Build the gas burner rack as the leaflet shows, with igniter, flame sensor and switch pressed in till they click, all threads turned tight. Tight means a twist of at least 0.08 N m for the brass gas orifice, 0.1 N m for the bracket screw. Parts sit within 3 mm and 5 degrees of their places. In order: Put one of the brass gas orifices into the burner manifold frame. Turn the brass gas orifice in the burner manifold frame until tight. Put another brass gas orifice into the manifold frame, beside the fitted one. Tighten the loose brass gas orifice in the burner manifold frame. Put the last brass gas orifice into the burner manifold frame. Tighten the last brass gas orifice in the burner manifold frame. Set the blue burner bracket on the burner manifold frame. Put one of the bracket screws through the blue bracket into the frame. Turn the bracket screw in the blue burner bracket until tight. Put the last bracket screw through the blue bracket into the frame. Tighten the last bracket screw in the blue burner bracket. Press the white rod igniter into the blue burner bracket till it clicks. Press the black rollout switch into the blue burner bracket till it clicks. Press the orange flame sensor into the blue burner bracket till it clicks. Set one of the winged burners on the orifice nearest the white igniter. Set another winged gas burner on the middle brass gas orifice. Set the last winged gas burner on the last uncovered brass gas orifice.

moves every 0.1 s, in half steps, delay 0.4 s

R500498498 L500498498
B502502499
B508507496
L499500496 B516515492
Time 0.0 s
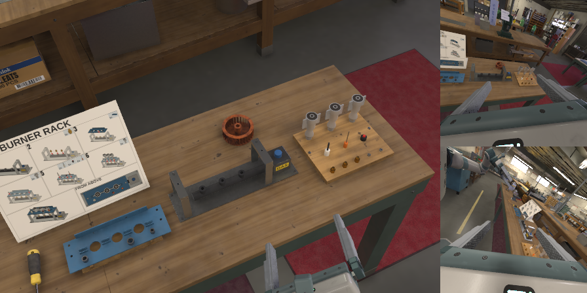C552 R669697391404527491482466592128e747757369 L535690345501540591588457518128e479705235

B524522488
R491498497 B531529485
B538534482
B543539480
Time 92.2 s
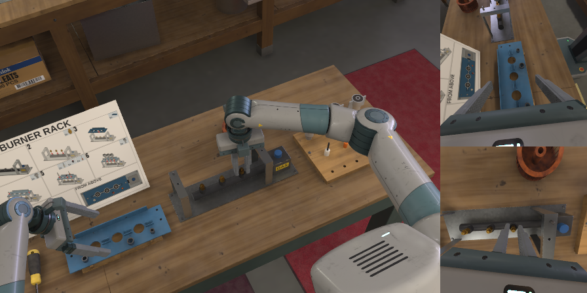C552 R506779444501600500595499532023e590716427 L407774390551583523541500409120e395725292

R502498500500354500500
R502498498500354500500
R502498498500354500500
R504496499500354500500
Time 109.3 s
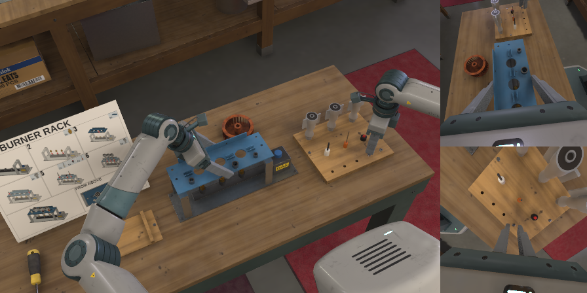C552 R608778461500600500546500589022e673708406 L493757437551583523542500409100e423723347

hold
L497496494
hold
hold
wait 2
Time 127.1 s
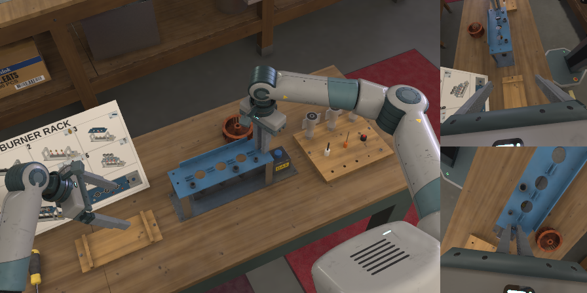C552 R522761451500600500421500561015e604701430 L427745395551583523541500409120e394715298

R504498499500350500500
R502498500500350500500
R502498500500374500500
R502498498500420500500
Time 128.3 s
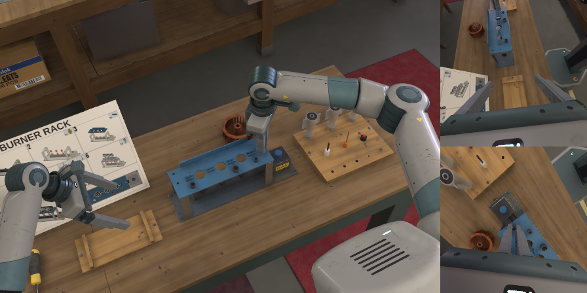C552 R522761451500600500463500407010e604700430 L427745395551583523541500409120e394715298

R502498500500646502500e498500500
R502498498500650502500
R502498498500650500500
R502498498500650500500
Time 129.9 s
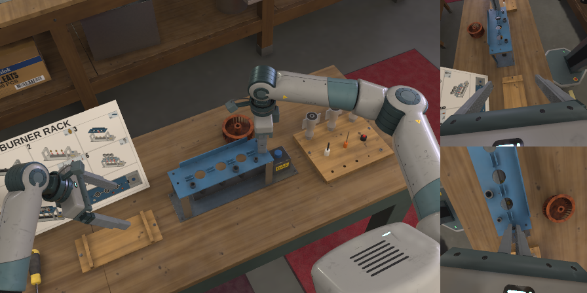C552 R522761451500600500509500600010e604701430 L427745395551583523541500409120e394715298

R502498500500650500500
R502498500502650500500
R502498500502652500500
R502498500502652500500
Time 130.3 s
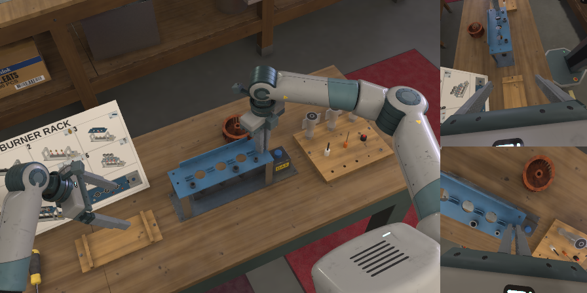C552 R522761450500600500580500559010e604701430 L427745395551583523541500409120e394715299

R502498500500650502500
R502498500500650502500
R502498500500650502500
R502498500500636500500
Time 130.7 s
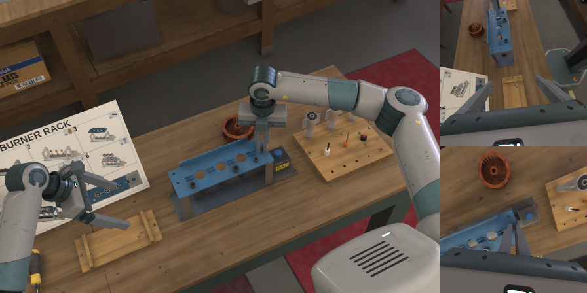C552 R522761450500600500598500479010e604702430 L427745395551583523541500409120e394716299

R502498500500594500500
R502498500500550500500
hold
hold
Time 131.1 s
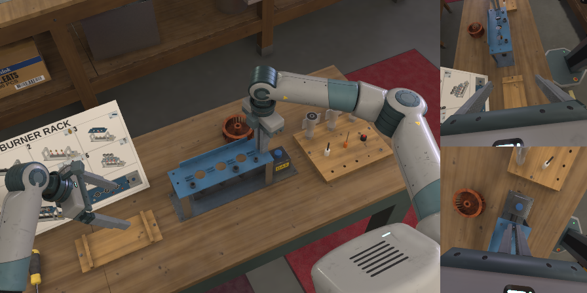C552 R522761451500600500548500412010e604703430 L427745395551583523541500409120e394716299

hold
R502498500500500500510
R502498500500500500505
R504498497500498500500
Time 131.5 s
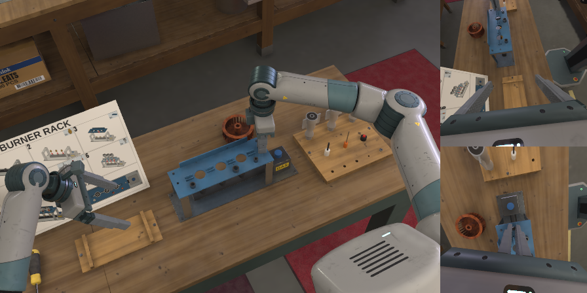C552 R522761451500600500509500400010e604704429 L427745395551583523541500409120e394716299

R504498497500466500500
R504498497500420500500
R502498500500380500500
R502498498500360500500
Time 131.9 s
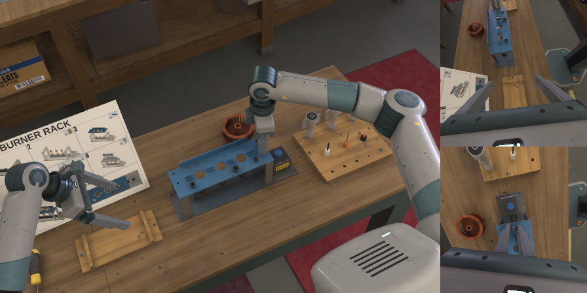C552 R522761451500600500509500400015e604704429 L427745395551583523541500409120e394716299

R502498498500352502500
R502498498500350502500
R504498499500350500500
R504498499500350500500
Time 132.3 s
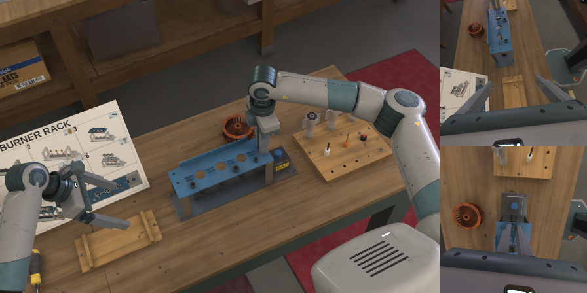C552 R522761451500600500542500409015e604703430 L427745395551583523541500409120e394716299

R504498499500350500500
R502498498500350500500
R502498498500350500500
R502498498500348500500
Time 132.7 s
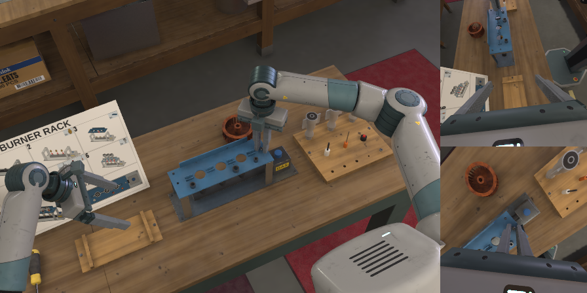C552 R522761451500600500595500470015e604703430 L427745395551583523541500409120e394716299

R502498500500348500500
R504498499500350500500
R504498499500350500500
R504498499500350500500
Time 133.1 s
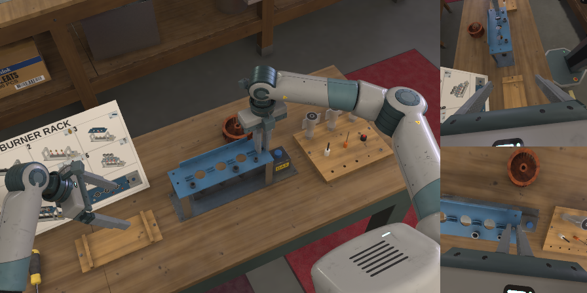C552 R522761451500600500585500552015e604702430 L427745395551583523541500409120e394716299

R502498500500350500500
R502498500500350500500
R502498498500350500500e496490501
R502498498500350500500
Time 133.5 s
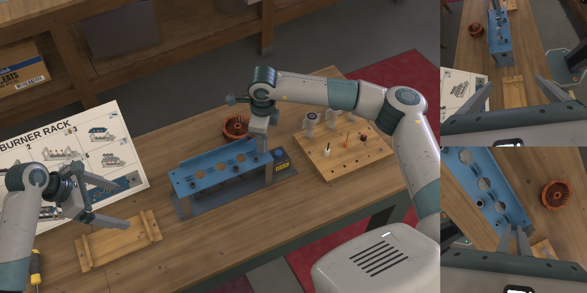C552 R522761451501600500517500599015e604701430 L427745395551583523541500409120e394716299

R502498498500348500500
R504498497498348500500
R504496499500350500500
R504498499500350500500
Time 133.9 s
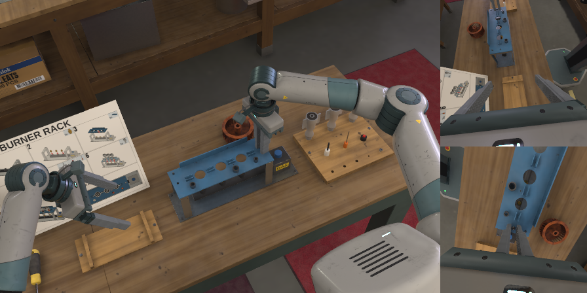C552 R522761451500600501437500578015e604701430 L427745395551583523541500409120e394716299

R502498500500350500500
R502498498500350500500
R502498498500350500500
R502498498502370500500
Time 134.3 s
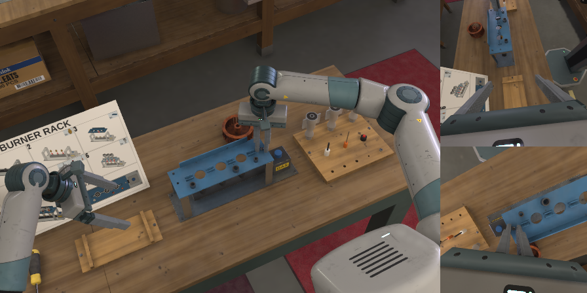C552 R522761450500600500400500504015e605700430 L427745395551583523541500409120e394716299

R502498500502414500500
R502498500502458500485
hold
hold
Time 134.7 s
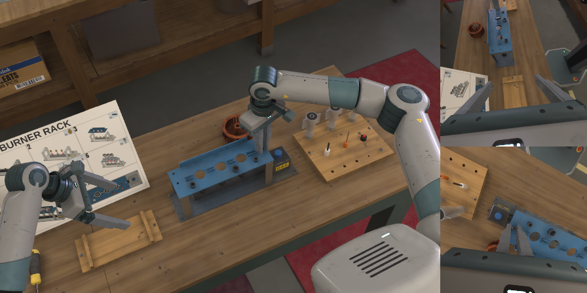C552 R522761450500600500431500427015e605700430 L427745395551583523541500409120e394716299

hold
R502498500500522500500
R502498500500566500500
R502498500500610500500
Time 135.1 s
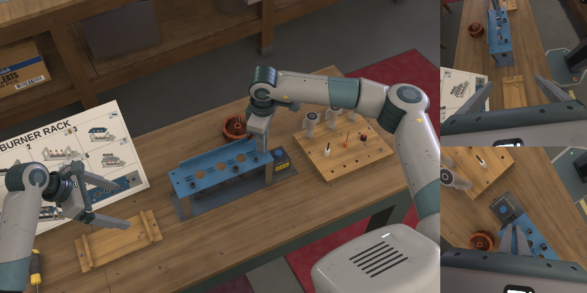C552 R522761451500600500463500407010e605700430 L427745395551583523541500409120e394716299

R502498500500636500500
R502498500500646500500
R502498500500650502500
R502498500500650502500e498496500
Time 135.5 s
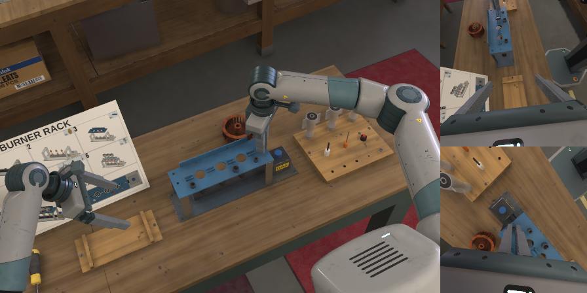C552 R522761451500600500452500412010e604700430 L427745395551583523541500409120e394716299

R502498500500650502500
R502498500500650502500
R502498500500650502500
R502498500500650500500
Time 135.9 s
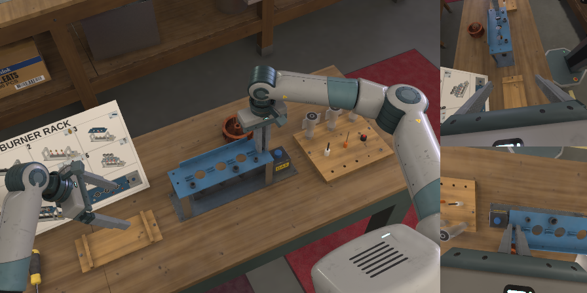C552 R522761451501600500404501472010e604700430 L427745395551583523541500409120e394716299

R502498500500652500500
R502498500500652500500
R502498500502650500500
R502498500502650500500
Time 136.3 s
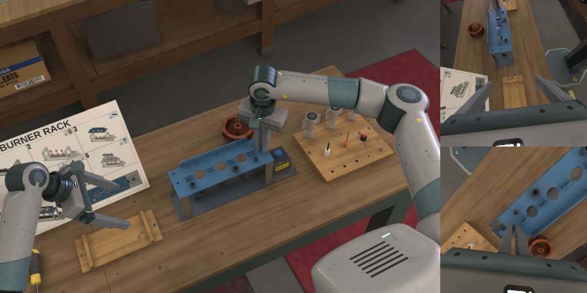C552 R522761451500600500416500554010e604700430 L427745395551583523541500409120e394716299

R502498500502650500500
R502498500502650502500
R502498500502650502500
R502498500502650502500
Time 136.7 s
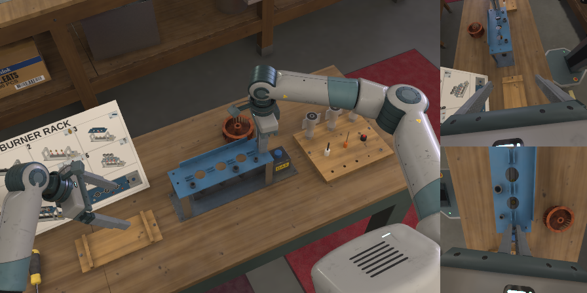C552 R522761451500600499485501599010e604700430 L427745395551583523541500409120e394716299

R502498500500652500500
R502498500500652500500
R502498500500652500500
R502498500500650500500
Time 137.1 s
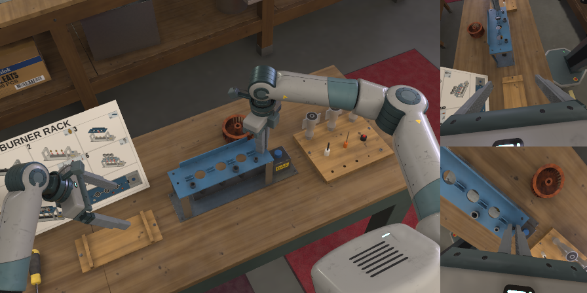C552 R522761450500600500564500577010e604701430 L427745395551583523541500409120e394716299

R502498500502650500500
R502498500502650500500
R502498500502650500500
R502498500500650502500
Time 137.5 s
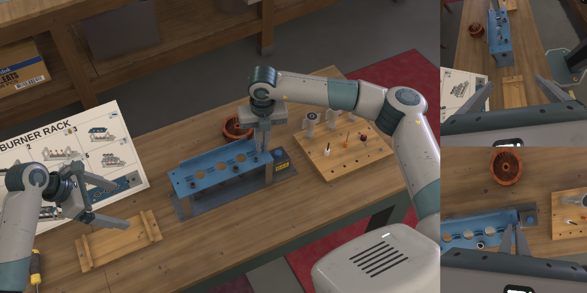C552 R522761450500600500600500502010e604702430 L427745395551583523541500409120e394716299

R502498500500640502500
R502498500500600502500
hold
hold
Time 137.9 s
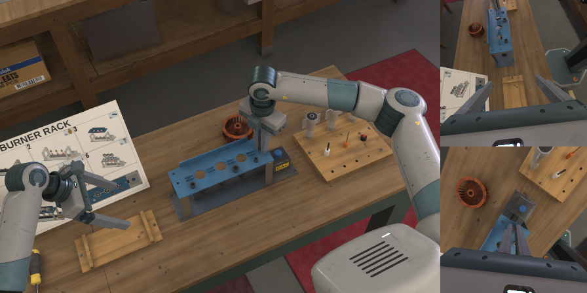C552 R522761451500600500567500426010e604703430 L427745395551583523541500409120e394716299

hold
hold
R502498500500500500510
R502498500500500500505
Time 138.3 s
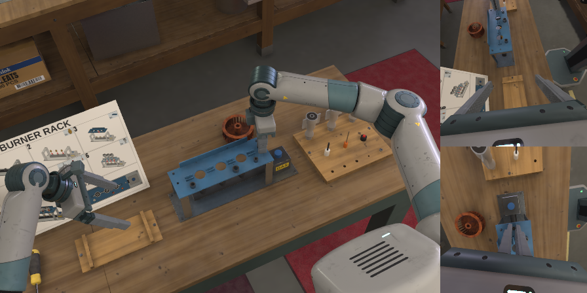C552 R522761451500600500511500401010e604704430 L427745395551583523541500409120e394716299

hold
hold
hold
R504498497500470500500
R504498497500424500500
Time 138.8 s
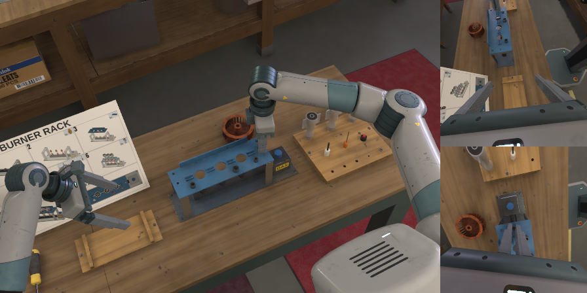C552 R522761451500600500509500400010e604704430 L427745395551583523541500409120e394716299

R504498497500384500500
R502498498500360500500
R502498498500354500500
R502498498500350500500
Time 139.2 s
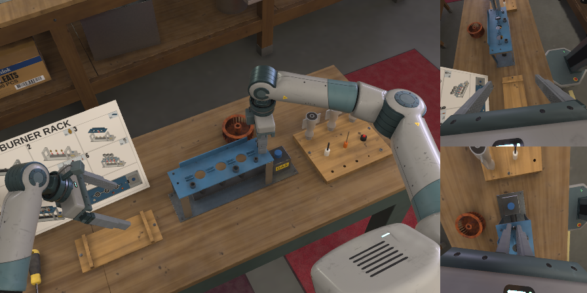C552 R522761451500600500516500401015e604704430 L427745395551583523541500409120e394716299

R502498500500350500500
R504498499500350500500
R504498499500350502500
R504498497500350502500
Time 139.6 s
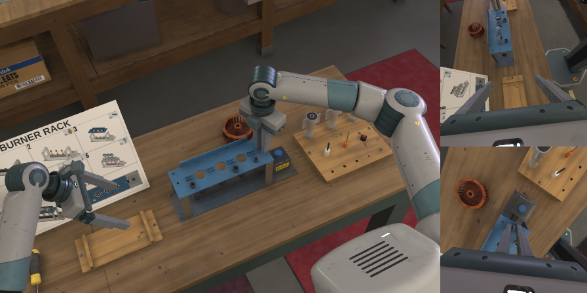C552 R522761451500600500580500440015e604703430 L427745395551583523541500409120e394716299

R504498497500348500500e498488500
R502498498500348500500
R502498500500350500500
R502498500500350500500
